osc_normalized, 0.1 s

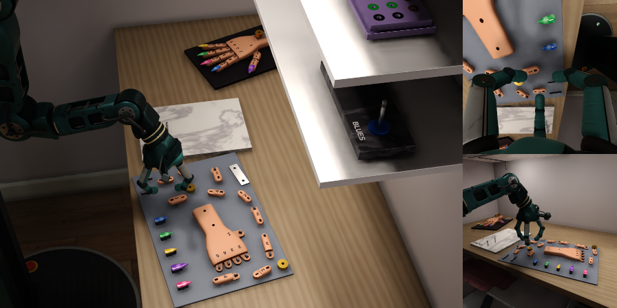R 373 -78 96, 1 0 -100, -86 52 0, 48, tips 0 -33 145, 28 16 145, -28 16 146. Base. Camera 336 -1238 1389, 12 69 -72, 99 -16 0

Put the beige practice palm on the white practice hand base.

[0.000, 0.000, 0.000, 0.000, 0.000, 0.000, -0.90, 0.000, -0.068, -0.003, 0.054, 0.030, -0.006, -0.054, 0.031, -0.006, 0.000, 0.000, 0.000]
